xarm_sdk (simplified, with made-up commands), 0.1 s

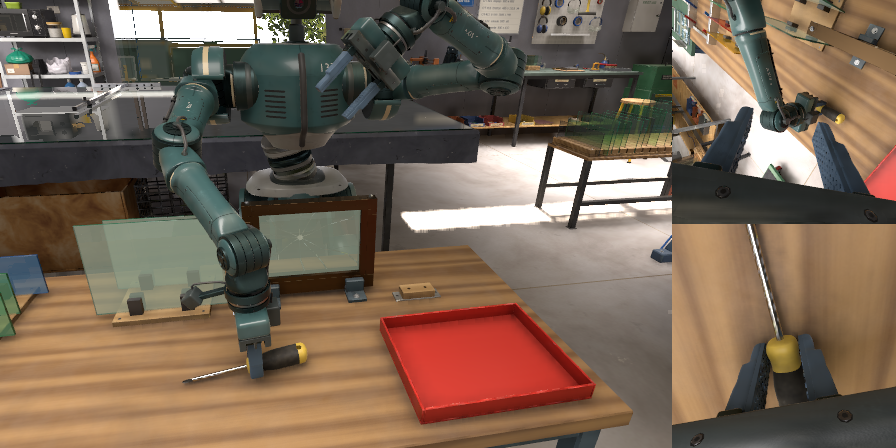R 610 -140 775, 0 1 -100, -99 -12 0, 27. L 459 23 1176, 10 -70 -71, -10 70 -71, 55. Base. Camera 1179 -109 1279, -90 16 -41, 18 98 1
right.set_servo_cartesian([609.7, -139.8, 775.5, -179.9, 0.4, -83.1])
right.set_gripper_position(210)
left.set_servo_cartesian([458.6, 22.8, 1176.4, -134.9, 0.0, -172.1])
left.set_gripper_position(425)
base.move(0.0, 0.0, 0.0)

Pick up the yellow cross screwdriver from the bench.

right.set_servo_cartesian([609.2, -139.2, 775.0, -180.0, 0.4, -83.4])
right.set_gripper_position(0)
left.set_servo_cartesian([458.6, 22.9, 1176.4, -134.9, 0.0, -172.1])
base.move(-0.1, 0.0, 0.0)
